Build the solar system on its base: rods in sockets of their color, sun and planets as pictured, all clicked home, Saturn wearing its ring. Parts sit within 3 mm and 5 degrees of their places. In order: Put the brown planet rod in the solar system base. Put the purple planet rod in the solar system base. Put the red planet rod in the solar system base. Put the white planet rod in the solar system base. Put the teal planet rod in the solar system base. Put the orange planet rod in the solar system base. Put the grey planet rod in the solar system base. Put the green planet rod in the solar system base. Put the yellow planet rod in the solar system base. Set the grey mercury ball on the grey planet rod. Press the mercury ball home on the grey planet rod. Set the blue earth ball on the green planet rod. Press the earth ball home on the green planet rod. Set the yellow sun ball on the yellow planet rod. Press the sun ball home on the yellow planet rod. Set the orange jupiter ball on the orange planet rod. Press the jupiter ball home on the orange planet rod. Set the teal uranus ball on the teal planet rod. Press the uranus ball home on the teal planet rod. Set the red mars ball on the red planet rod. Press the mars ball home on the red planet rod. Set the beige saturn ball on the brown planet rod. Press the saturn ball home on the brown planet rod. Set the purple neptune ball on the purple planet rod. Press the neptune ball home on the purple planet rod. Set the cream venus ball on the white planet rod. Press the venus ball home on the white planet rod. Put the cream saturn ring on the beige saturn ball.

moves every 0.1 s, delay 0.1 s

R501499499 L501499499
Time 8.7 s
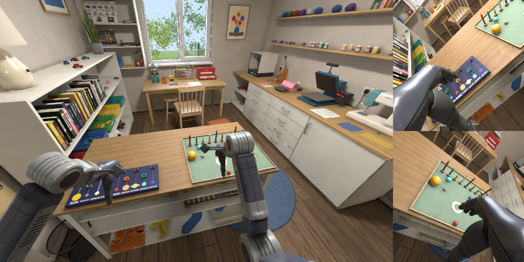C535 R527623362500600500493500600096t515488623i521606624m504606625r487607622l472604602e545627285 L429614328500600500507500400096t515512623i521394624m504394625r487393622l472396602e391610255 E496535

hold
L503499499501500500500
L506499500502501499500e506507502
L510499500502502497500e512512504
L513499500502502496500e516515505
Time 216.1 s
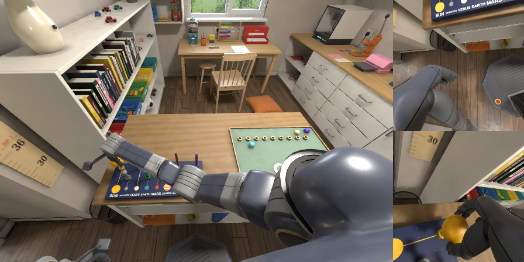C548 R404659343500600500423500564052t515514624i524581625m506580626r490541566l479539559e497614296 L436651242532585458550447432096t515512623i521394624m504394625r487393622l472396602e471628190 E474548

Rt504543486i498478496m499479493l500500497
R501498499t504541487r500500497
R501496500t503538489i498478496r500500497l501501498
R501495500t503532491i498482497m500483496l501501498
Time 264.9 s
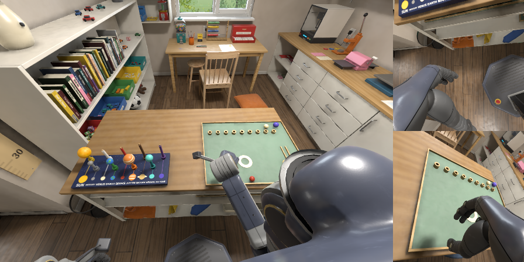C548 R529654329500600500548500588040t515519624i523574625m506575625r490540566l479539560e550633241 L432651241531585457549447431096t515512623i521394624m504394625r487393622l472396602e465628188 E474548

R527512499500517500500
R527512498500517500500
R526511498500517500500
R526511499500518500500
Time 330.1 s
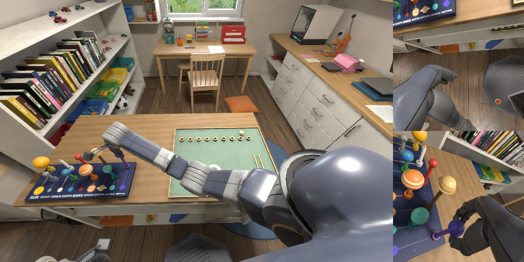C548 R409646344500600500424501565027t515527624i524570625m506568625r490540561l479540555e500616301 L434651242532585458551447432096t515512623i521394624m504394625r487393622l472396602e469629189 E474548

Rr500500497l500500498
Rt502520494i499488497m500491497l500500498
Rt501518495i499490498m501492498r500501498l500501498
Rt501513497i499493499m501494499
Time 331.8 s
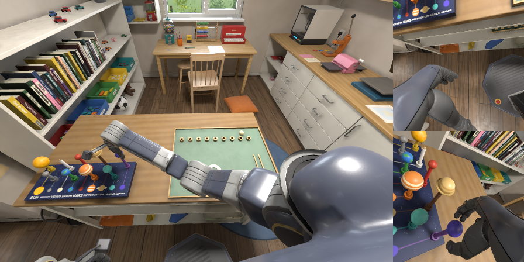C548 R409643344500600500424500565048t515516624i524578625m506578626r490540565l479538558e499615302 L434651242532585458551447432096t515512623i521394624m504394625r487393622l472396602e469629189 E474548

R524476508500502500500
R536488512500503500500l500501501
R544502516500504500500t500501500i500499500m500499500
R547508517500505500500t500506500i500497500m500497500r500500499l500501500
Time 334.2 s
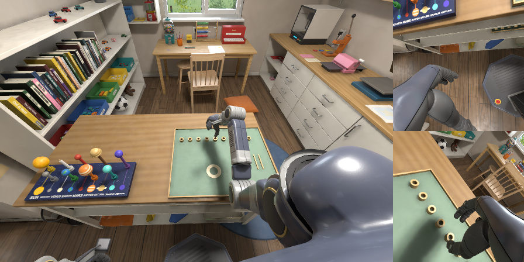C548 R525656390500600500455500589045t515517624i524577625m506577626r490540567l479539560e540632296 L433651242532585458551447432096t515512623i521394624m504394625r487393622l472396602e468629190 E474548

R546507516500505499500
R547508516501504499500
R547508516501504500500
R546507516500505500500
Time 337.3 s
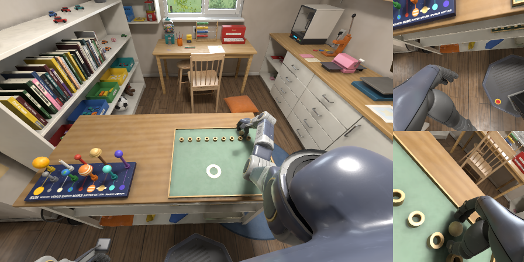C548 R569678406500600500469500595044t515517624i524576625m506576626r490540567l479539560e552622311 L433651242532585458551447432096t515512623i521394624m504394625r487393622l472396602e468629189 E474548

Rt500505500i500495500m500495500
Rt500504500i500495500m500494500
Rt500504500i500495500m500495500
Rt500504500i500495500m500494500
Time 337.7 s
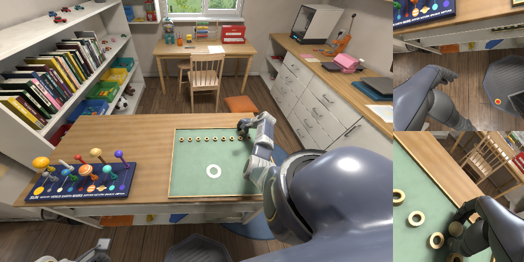C548 R569678406500600500469500595031t515523624i524570626m506569626r490540567l479539560e552622311 L433651242532585458551447432096t515512623i521394624m504394625r487393622l472396602e468629189 E474548

Rt500504500i500495500m500494500
Rt500504500i500495500m500494500
Rt500499500i500494500m500499500
Rt500503500i500499500m500498499r500500499
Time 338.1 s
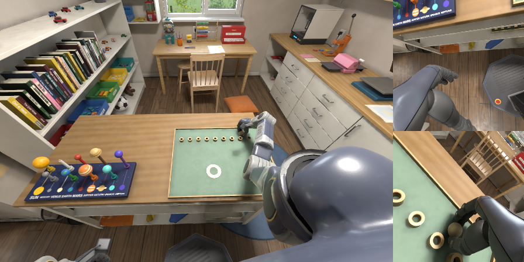C548 R569678406500600500469500595025t515524625i524565626m506564626r490540567l479539560e552622311 L433651242532585458551447432096t515512623i521394624m504394625r487393622l472396602e468629189 E474548

Rt500508498i499498499m500496498r500500498l500500498
Rt501508499i499500499m500497499r500500497
R500498499t500508498i499497499m500496499r500500497l500500497
R500492499t500507499i500496499r500500497
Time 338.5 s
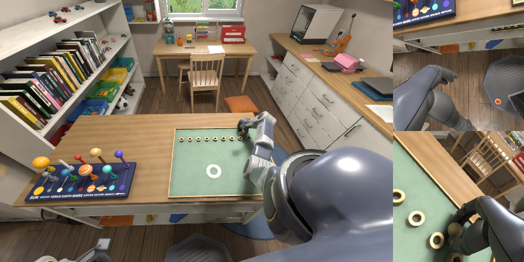C548 R569678406500600500469500595024t515525625i523565625m507564626r490540564l479539558e552622311 L433651242532585458551447432096t515512623i521394624m504394625r487393622l472396602e468629189 E474548

R499485499r500500497l500500498
R499478499l500501498
R499470499r500501498
R499461499l500501498
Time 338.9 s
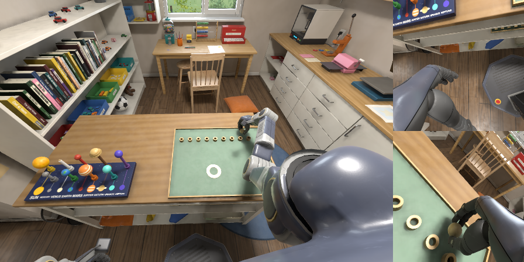C548 R569669406500600500469500595024t515525625i524564625m507564626r490540561l478540555e552622311 L433651242532585458551447432096t515512623i521394624m504394625r487393622l472396602e468629189 E474548

R500454499t501508498r500501498
R500451499
R500451499t501509498m500495498
R500452499i499496499r500501499l500500499
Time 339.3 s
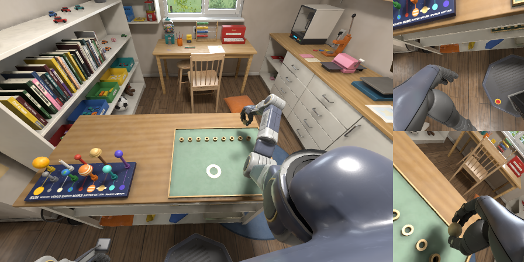C548 R569648406500600500469500595024t516525624i524565625m507564626r490541559l478541554e553619314 L433651242532585458551447432096t515512623i521394624m504394625r487393622l472396602e468629189 E474548

R499452499
R499453499r499501499
R499457498
R500468498
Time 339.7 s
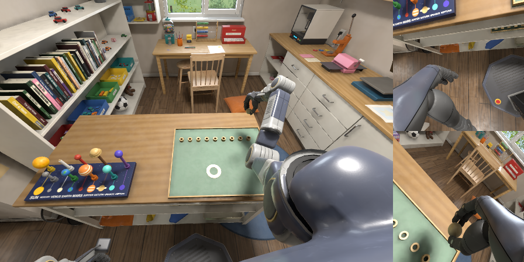C548 R569628406500600500469500595024t516525624i524565625m507564626r490542558l478541553e555613320 L433651242532585458551447432096t515512623i521394624m504394625r487393622l472396602e468629189 E474548

R500479499
R500490499
hold
R500499499
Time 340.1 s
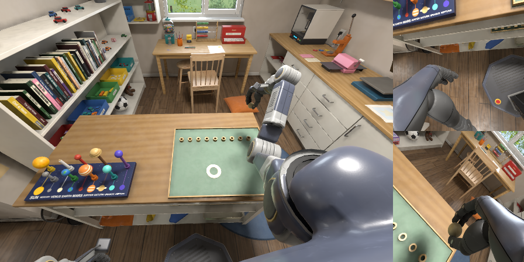C548 R569623406500600500469500595024t516525624i524565625m507564626r489542558l478541553e555611322 L433651242532585458551447432096t515512623i521394624m504394625r487393622l472396602e468629189 E474548

hold
hold
B502506500
B504516500
R496498498500500499500 B507527500
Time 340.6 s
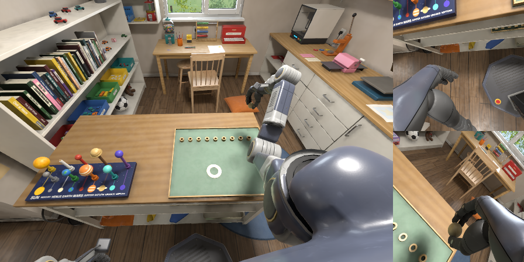C548 R567623406499600500469500595024t516525624i524565625m507564626r489542558l478541553e552610321 L431651241531585458551447432096t515512623i521394624m504394625r487393622l472396602e465629189 E474548

B510537500
B513547500
B515554501
B516558501
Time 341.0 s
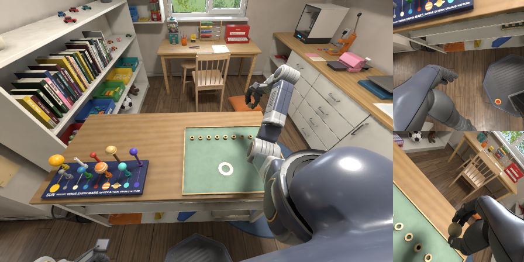C547 R563619405500600500469500595024t516525624i524565625m507564626r489542558l478541553e549607321 L427647241532585458550447432096t515512623i521394624m504394625r487393622l472396602e462625189 E474548

B517560500
B517560500
B516559500
B515556500
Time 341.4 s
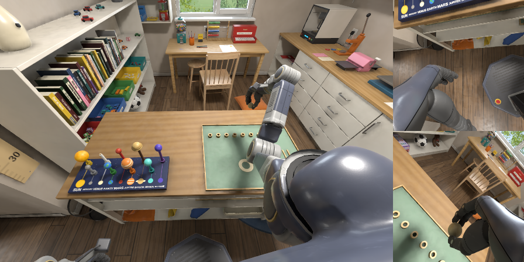C548 R565622403500600500470500595024t516525624i524565625m507564626r489542558l478541553e551610318 L428650239531585457550447432096t515512623i521394624m504394625r487393622l472396602e463628187 E474548

B514550500
B512543501
B510534501
B507524500
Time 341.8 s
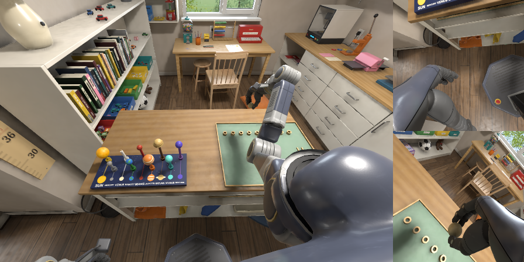C548 R569620403501600500470500595024t516525624i524565625m507564626r489542558l478541553e556608319 L432649240532585458550447432096t515512623i521394624m504394625r487393622l472396602e467626187 E474548

B504513500
hold
hold
hold
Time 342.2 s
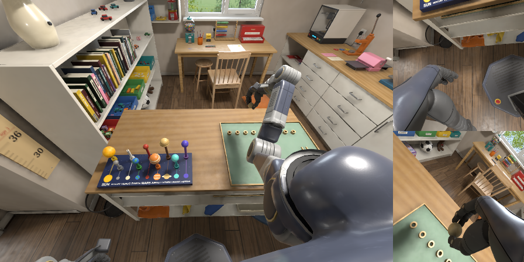C548 R577616406500600500471500596024t516525624i524565625m507564626r489542558l478541553e562604322 L438645244531585457549447431096t515512623i521394624m504394625r487393622l472396602e472622191 E474548

hold
hold
hold
hold
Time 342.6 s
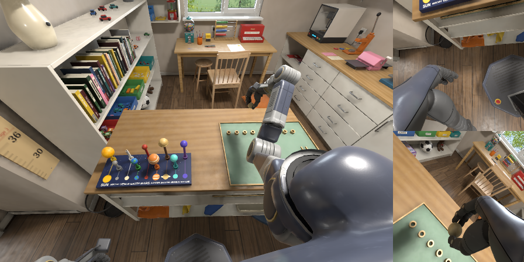C548 R575616406500600500471500596024t516525624i524565625m507564626r489542558l478541553e560604322 L436645244531585457549447431096t515512623i521394624m504394625r487393622l472396602e470622191 E474548

hold
hold
R492500496500499500500
R481500493
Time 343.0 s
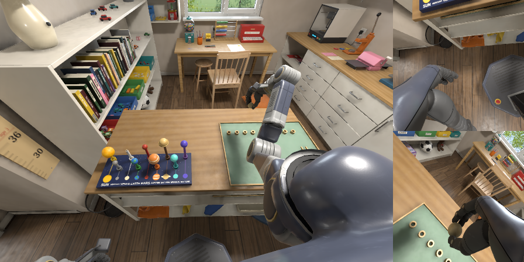C548 R574617405500600500470500596024t516525624i524565625m507564626r489542558l478541553e560605321 L437645244531585457549447431096t515512623i521394624m504394625r487393622l472396602e470622191 E474548

R467501489500497500500
R456502486500496500500
R452503484500496500500
R451503483500496500500
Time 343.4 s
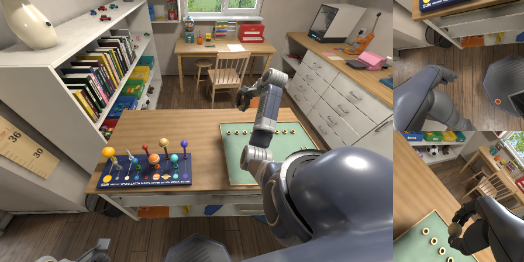C548 R557618400501600500466500594024t516525624i524565625m507564626r489542558l478541553e552611317 L437645244531585457549447431096t515512623i521394624m504394625r487393622l472396602e470622191 E474548

R450503483500496500500
R450503484500496500500
R450503484500496501500
R450503484500495501500
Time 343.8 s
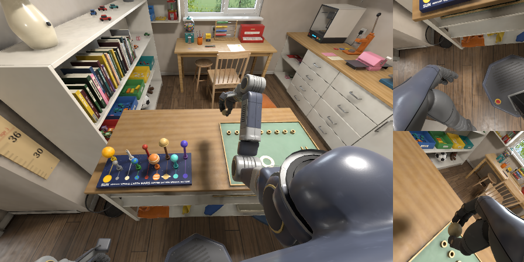C548 R534620394500600500460500592024t516525624i524565625m507564626r489542558l478541553e545616311 L437645244531585457549447431096t515512623i521394624m504394625r487393622l472396602e470622191 E474548

R451503484500495500500
R451503484500496500500
R451503484499496500500
R450503484500496501500
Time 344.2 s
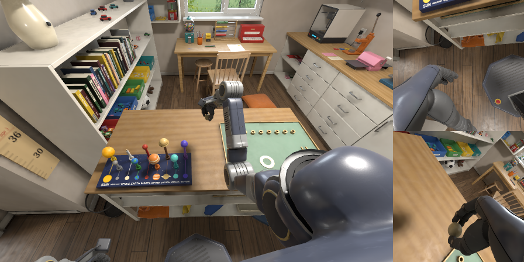C548 R512621387501600500454501589024t516525624i524565625m507564626r489542558l478541553e538619308 L437645244531585457549447431096t515512623i521394624m504394625r487393622l472396602e471622191 E474548

R451504484500496501500
R451503483500495500500
R451503484500495500500
R451503484500496500500
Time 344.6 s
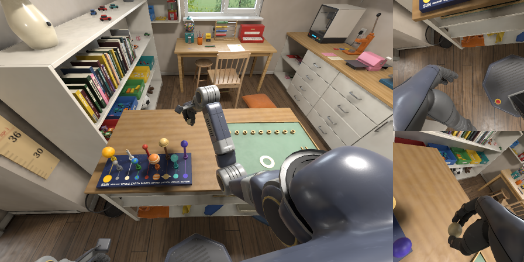C548 R490623381500600500448500585024t516525624i524565625m507564626r489542558l478541553e532619306 L437645244531585457549447431096t515512623i521394624m504394625r487393622l472396602e471622191 E474548

R450503484500496500500
R451503484500496501500
R451503484500496501500
R451503484501496500500
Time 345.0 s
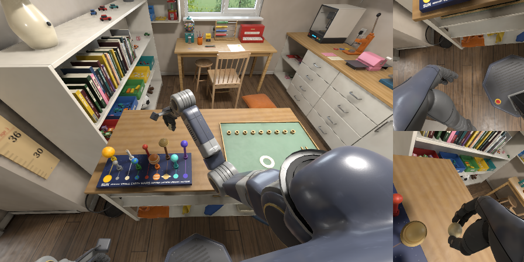C548 R467625374500600499442501582024t516525624i524565625m507564626r489542558l478541553e525617306 L437645244531585457549447431096t515512623i521394624m504394625r487393622l472396602e471622191 E474548

R451503484500495500500
R451503484500495501500
R451504484500496501500
R452503484500496501500
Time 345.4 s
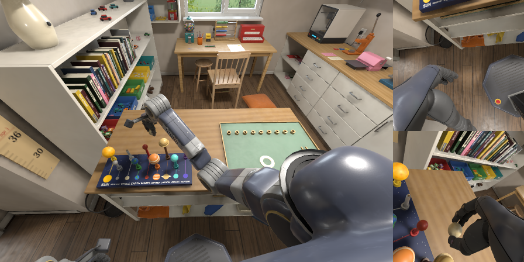C548 R445627367500600499437501578024t516525624i524565625m507564626r489542558l478541553e516613307 L437645244531585457549447431096t515512623i521394624m504394625r487393622l472396602e471622191 E474548

R452502484501496501500
R452504484501496500500
R454507485500496500500
R459511487500496501500
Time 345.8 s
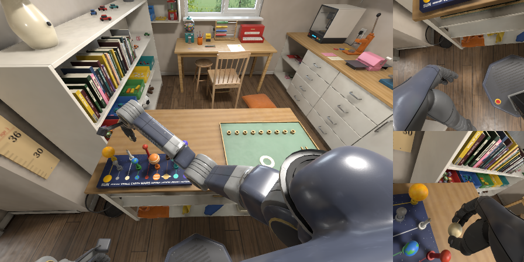C548 R423629361501600499432501573024t516525624i524565625m507564626r489542558l478541553e505606307 L437645244531585457549447431096t515512623i521394624m504394625r487393622l472396602e471622191 E474548

R475515491
R491515496
R500509499t499509498r500500499
R502503500
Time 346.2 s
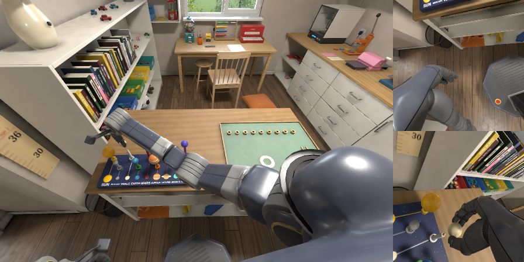C548 R416635359500600500431500572024t516525624i524565625m507564626r489542558l478541553e502604306 L437645244531585457549447431096t515512623i521394624m504394625r487393622l472396602e471622191 E474548

hold
hold
hold
hold
R502499500
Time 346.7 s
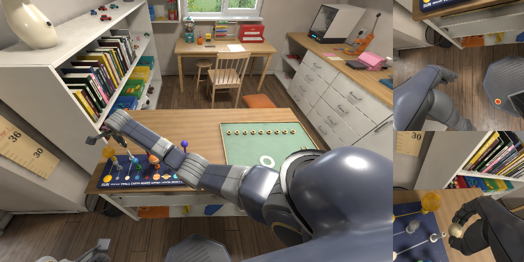C548 R416635359500600500431500572024t515526624i524564625m507564626r490542557l478541553e502604306 L437645244531585457549447431096t515512623i521394624m504394625r487393622l472396602e471622191 E474548

R503499500
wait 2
R501500499
Rt501509498
R501503499
